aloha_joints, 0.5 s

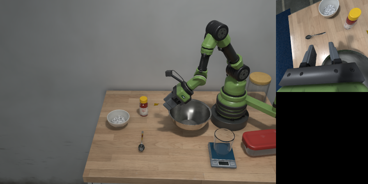R joints 17 29 142 41 -44 -165, 288 -142 1081, 54 -48 -70, -74 -66 -12, 37. Camera 1015 520 1807, -53 -63 -56, -75 66 -3
[0.290, 0.505, 2.482, 0.716, -0.770, -2.876, 0.40]

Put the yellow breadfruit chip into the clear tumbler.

[0.904, 0.541, 2.346, -0.084, -0.502, -2.793, 0.37]
